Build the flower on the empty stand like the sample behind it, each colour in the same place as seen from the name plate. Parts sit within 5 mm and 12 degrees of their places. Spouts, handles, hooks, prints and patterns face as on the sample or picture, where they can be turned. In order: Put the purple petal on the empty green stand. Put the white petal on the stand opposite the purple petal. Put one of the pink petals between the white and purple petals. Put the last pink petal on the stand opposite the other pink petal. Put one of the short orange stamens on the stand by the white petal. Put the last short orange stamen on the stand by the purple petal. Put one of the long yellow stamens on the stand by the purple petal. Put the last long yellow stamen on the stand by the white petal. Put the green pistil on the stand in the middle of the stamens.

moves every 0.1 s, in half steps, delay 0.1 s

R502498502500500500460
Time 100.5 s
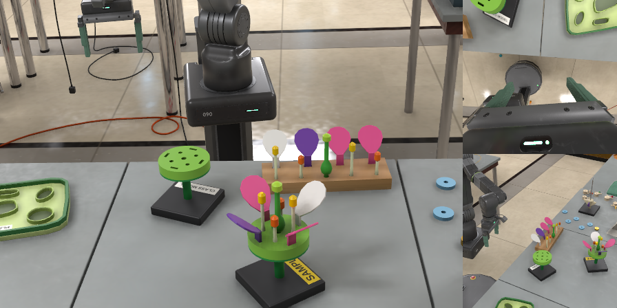C530 R424651630500600500400500491110e475563701

R510500500500500500460
R522502497498500500460
R546506492498502500460
R570510488498502500477
R593514483498502500500
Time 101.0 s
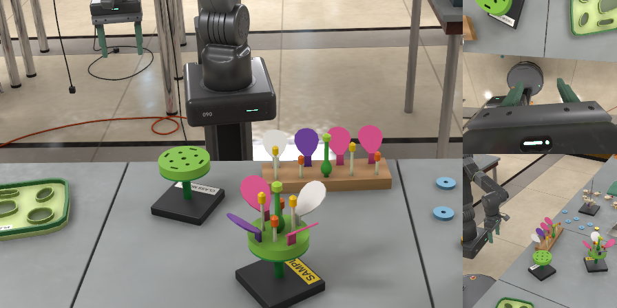C530 R431652629500600499400500492070e477563703

R611516480496502500500
R619518478496502500500
R621518478496504500500
R621518476496504498500
R621520478496502498500
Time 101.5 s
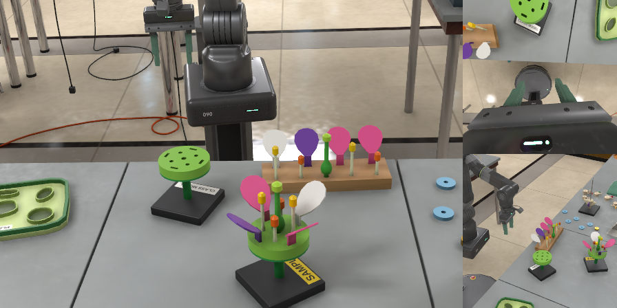C530 R462657623499600496400499495063e484562707

R621522478496502498500
R619522476496502498500
R619524476496502498500
R619526476496504498500
R617528476496504498500
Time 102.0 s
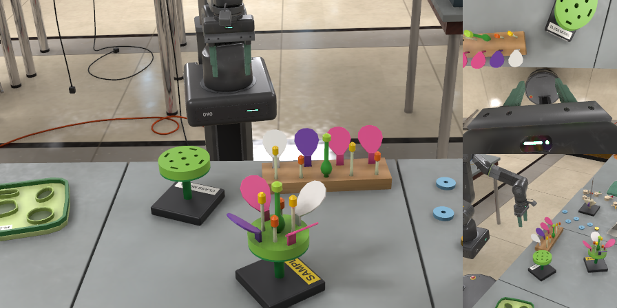C530 R495663616500600493400500497063e490562704

R617530478494502498500
R615536478494502500500
R611542478496502500500
R589548481498502498500
R560552488
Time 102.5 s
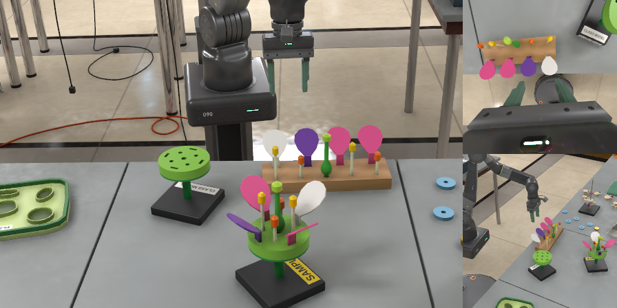C530 R526673611499599489400499500063e502566693

R532546493
R510536498
R500520500
R498508502
R498502502
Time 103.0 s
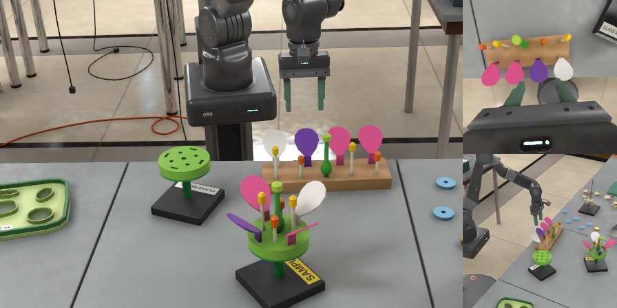C530 R532683609500599489400500500063e508570686

hold
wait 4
R498496502
hold
hold
R498502502
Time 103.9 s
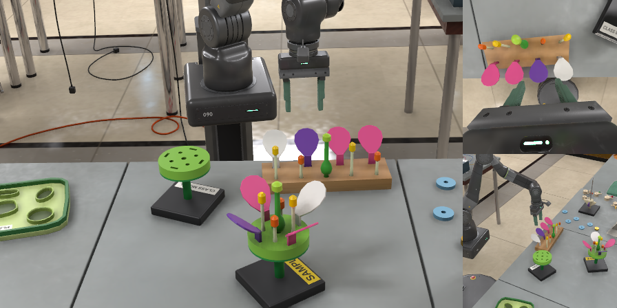C530 R532683609500599489400500500063e508570686

R500512500
R502526500
R504538498
R504544498
R502548498
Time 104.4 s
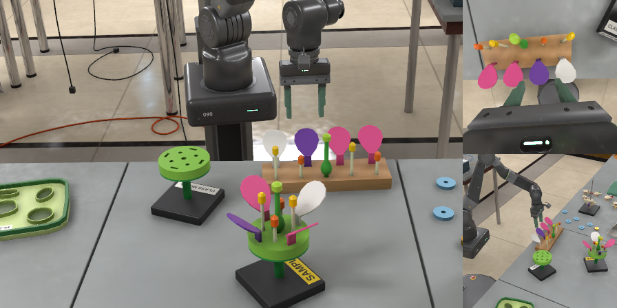C530 R533688609500599489400500500063e510571683

R502550500
R500546500498500500500
R498536502
R498524502
R500512502
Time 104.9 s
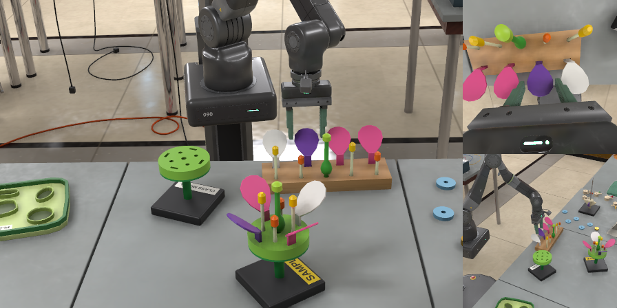C530 R533701608500599489400500500063e515576676

R500504502
hold
hold
R498500502500500500481
hold
hold
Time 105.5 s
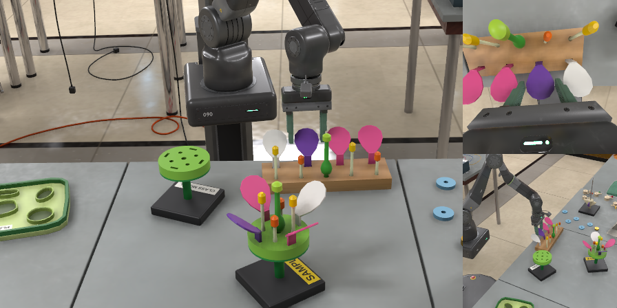C530 R533703608500599489400500500063e516577675

hold
hold
R498500502500500500494
hold
hold
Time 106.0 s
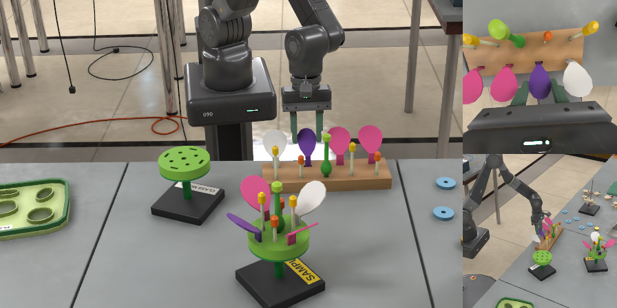C530 R533703608500599488400500500045e516577675

hold
R498500502500500500508
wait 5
R500498502500502500506
hold
R500500502500500500500
hold
hold
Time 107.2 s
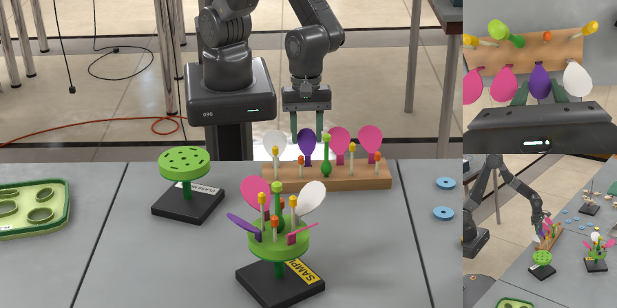C530 R533703608500599488400500500045e516577675

R498492502
R498484504
R500472504
R498458504500498500500
R488440498500490500500
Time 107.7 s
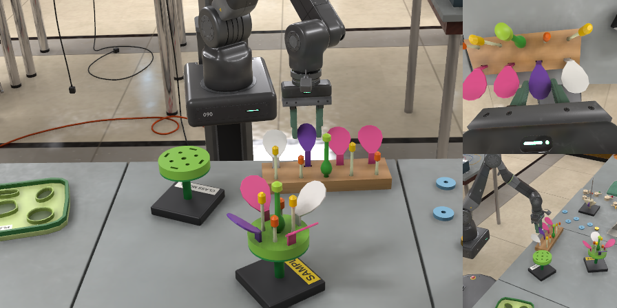C530 R533699609500599489400500500045e515575677

R476424487500476500500
R461420475502456500500
R445424464504438500500
R433436456504426500500
R427446454502418502500
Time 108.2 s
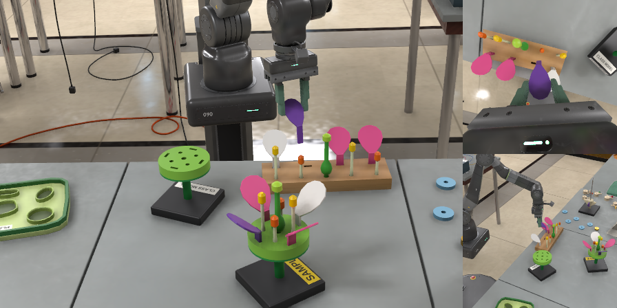C530 R523679602504600491408500462045e505570683

R424454451502414504500
R422460449502414504500
R420468445502414504500
R418472445502414504500
R416476447500414504500
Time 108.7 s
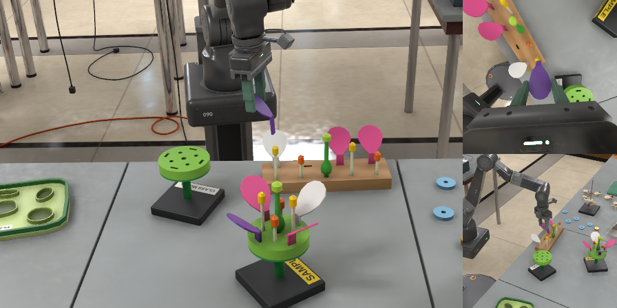C530 R502668587506600498464501407045e497573675

R414480445500414504500
R414484445498414504500
R414488443498412504500
R414490443498412504500
R416494443498416504500
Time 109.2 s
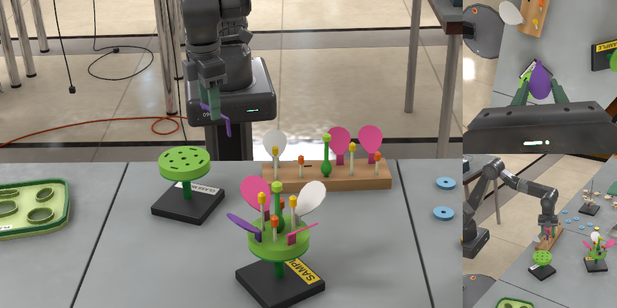C530 R478664571502600502545501411045e490581661

R416498443496422502500
R418504445496430502500
R431514456498448502500
R453520468498468502500
R476522485498484502500
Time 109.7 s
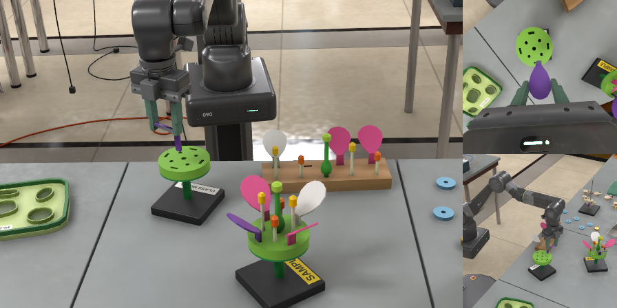C530 R457666556500600501588501453045e481593646

R494522498
R502514502
R502506502
hold
hold
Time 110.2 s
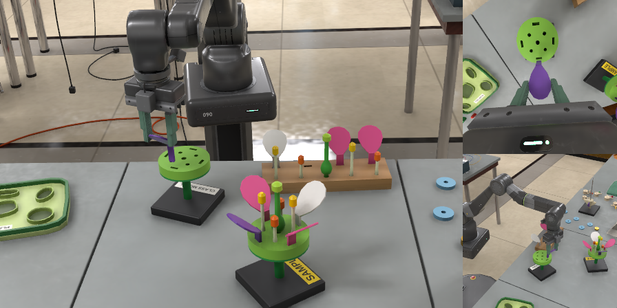C530 R455670555499600500590501457045e479596643

hold
hold
R502498502
R504498502
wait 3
R500500504
R500504506
R500508506
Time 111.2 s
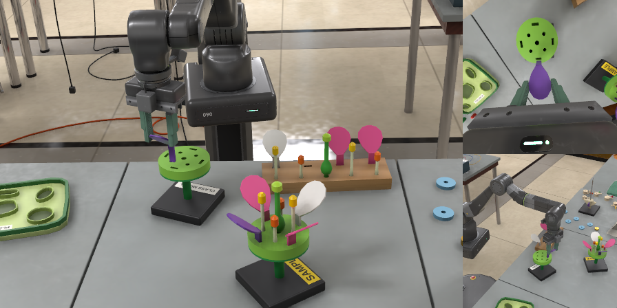C530 R456670555499600500590501457045e480596643

R502510504
R502510504
R502510504
R502508504
R502508504
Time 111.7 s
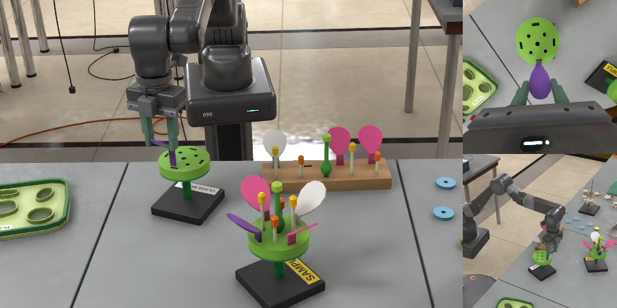C530 R456673556499600500590501457045e480596644

R502508504
R502506504
R502506504
R502506504
R502508502
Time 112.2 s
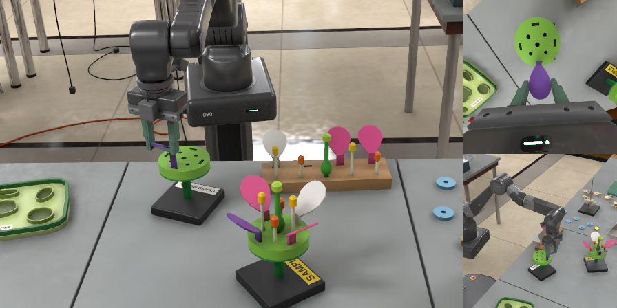C530 R456676556499600500590501457045e480596643

R502508502
R500510502
R500510502
R502510504
R502510504
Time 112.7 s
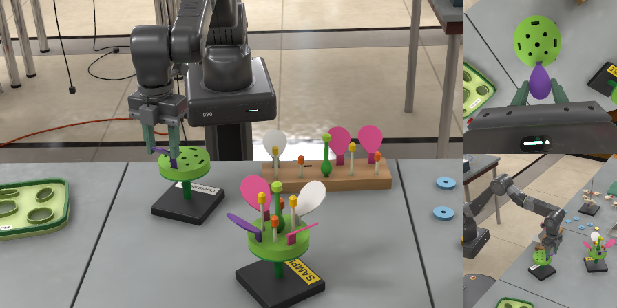C530 R456678556499600500590501457045e480597643

R502508502
R500506502
hold
hold
R502498502
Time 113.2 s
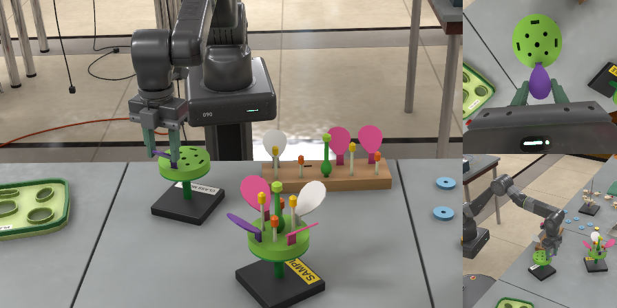C530 R456680556499600500590501457045e480597643

hold
hold
hold
R500498502500500500519
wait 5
R502494502
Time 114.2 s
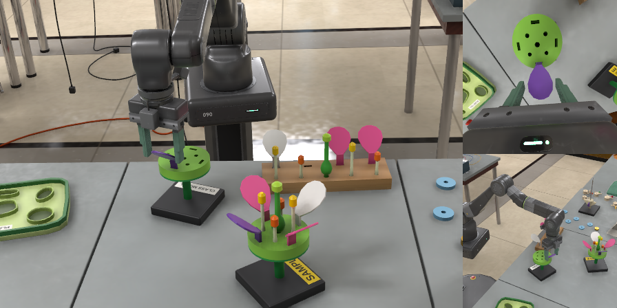C530 R456680556499600500590501457064e480597642

R502486504
R502474504
R502458502
R510456508
R527472525500496500500
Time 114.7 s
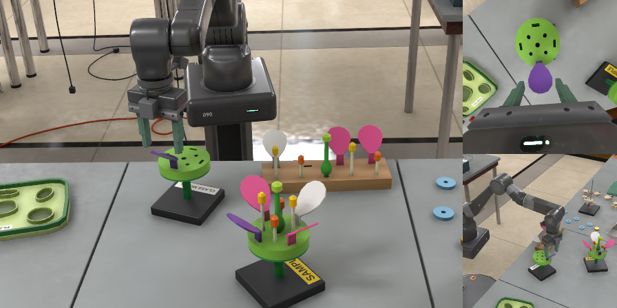C530 R456673556499600500590501457064e480596644

R551490546500492498500
R572500564500488500500
R586506577500484500500
R591512583500480500500
R591516583500478500500
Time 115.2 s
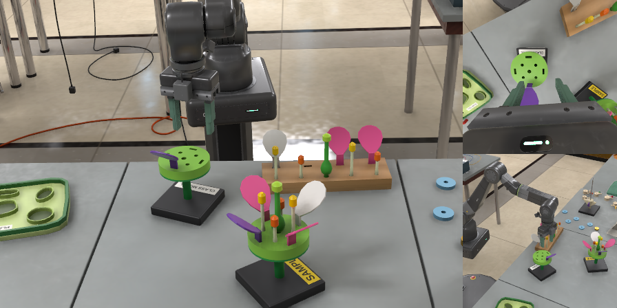C530 R474672572499600500595501468064e487584656

R593518583500478498500
R593520583500478498500
R591524583500478500500
R589528581500480500500
R586534577500482498500
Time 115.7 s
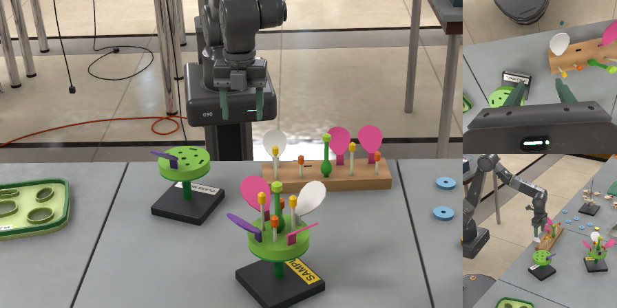C530 R499679595499600500599501488064e497573673

R576540569502484498500
R556546552502488500500
R535546533500492500500
R514536514
R502524504500500498500
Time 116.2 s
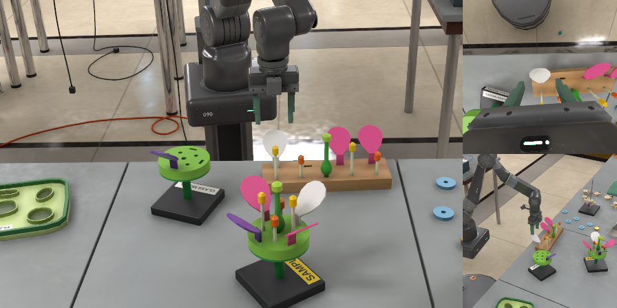C530 R515690609499600500600501500064e504572679

R498512502
R498504502
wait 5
R498498502
hold
R498498502
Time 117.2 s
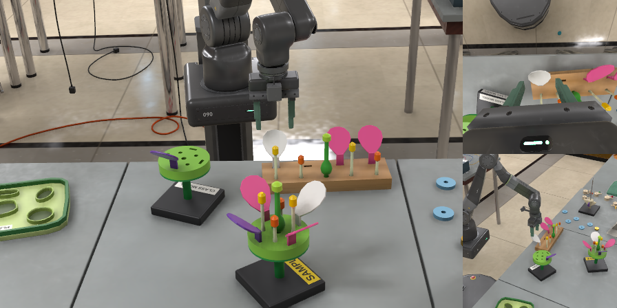C530 R515693608500600500600500500064e505573677

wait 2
R500518502
R500538504
R500542502
R500534502
R498524502
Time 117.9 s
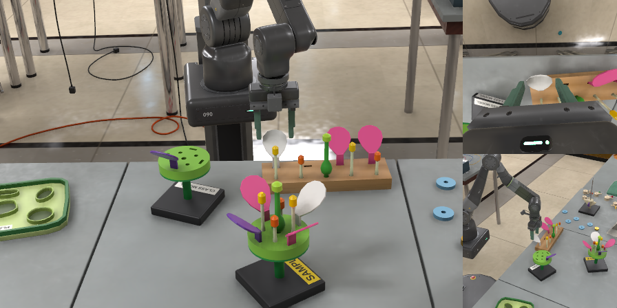C530 R515700609500600500600500500064e506575673

R498514502
hold
hold
R500498502500500500481
R500500502
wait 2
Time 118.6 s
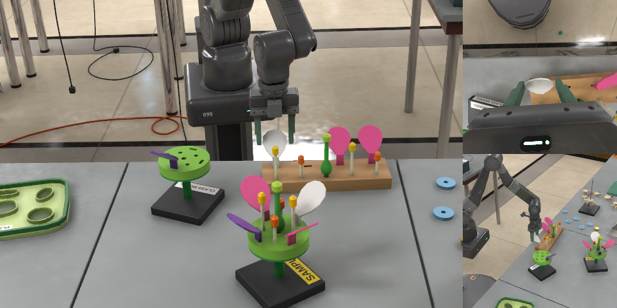C530 R515703609500600500600500500064e507577671

hold
hold
R498500502500500500496
hold
hold
R498500502500500500496
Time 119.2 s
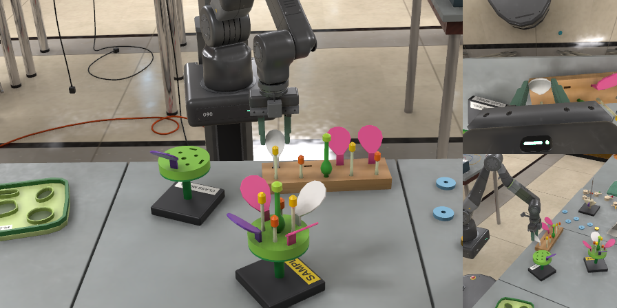C530 R515703609500600500600500500045e507576671

R500500502500500500508
R500500502500500500490
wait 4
R498500502500500500503
hold
R500498502
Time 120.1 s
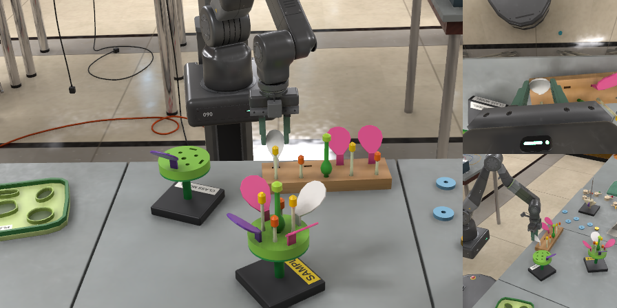C530 R515703609500600500600500500042e507577671

hold
R500500502498500500497
hold
R498500500500500500500
hold
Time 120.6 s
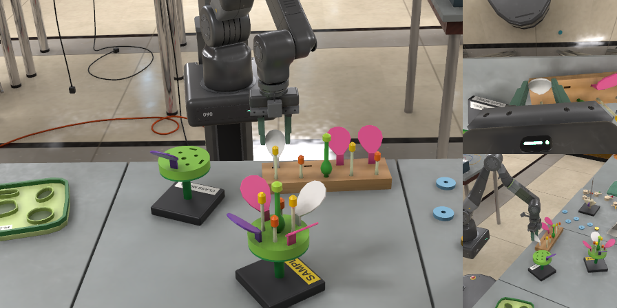C530 R515703609500600500600500500047e507576671

R498500502500500500506
R498500502500500500509
hold
hold
R500494502
R500484504500500502507
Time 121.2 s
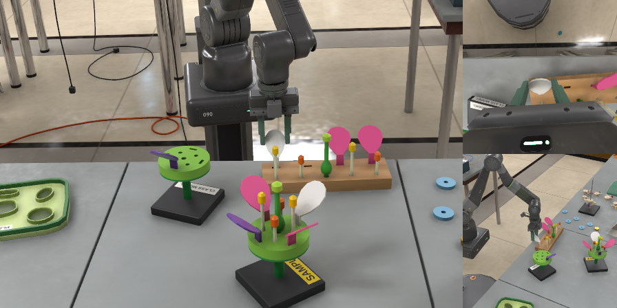C530 R515703609500600500600500500047e507576671

R500472506
R496462506
R482452497500504498500
R466446487502508498500
R447440478504514500500
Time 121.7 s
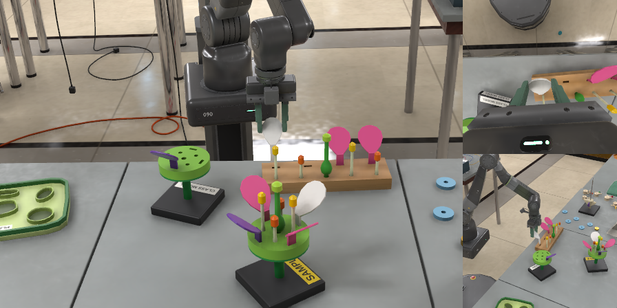C530 R512694608500600500600500498046e504573676

R431434474506520500500
R421434471506524498500
R419436469506526498500
R417438467506526500500
R417442467506526500500
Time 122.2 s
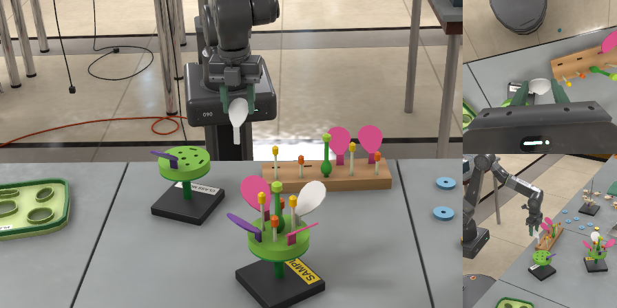C530 R493676600502600506597499477046e495571677

R423450469506524498500
R431462474506520498500
R447482480504516498500
R462498487502510500500
R482512493
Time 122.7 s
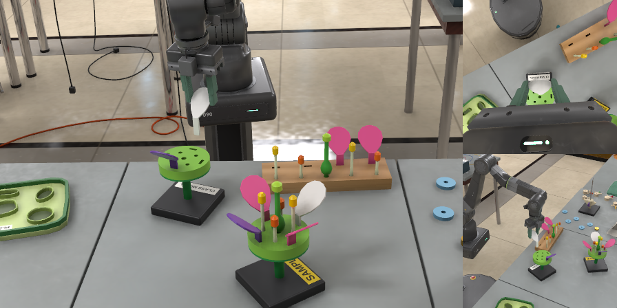C530 R474667592506599510591499459046e487574672

R496520500500502500500
R500516502
R500506502
hold
hold
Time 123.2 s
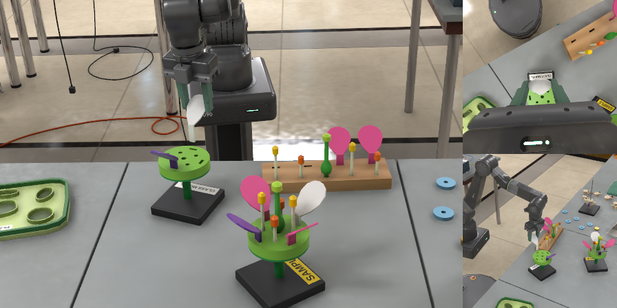C530 R473670591506599510590499457046e486575669

hold
hold
R502500502
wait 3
R502500502
R502506502
R500510502
R498510500
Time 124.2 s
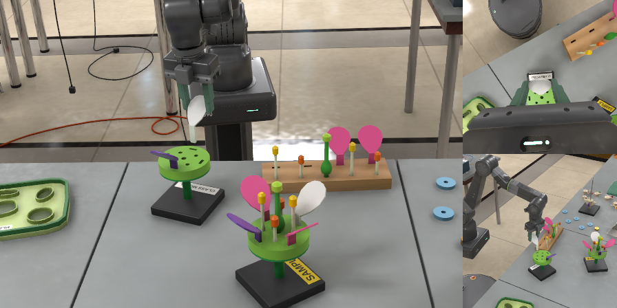C530 R473671591506599510590499457046e486575669

R500508500
R500508500
R500508500
R498508500
R500508500
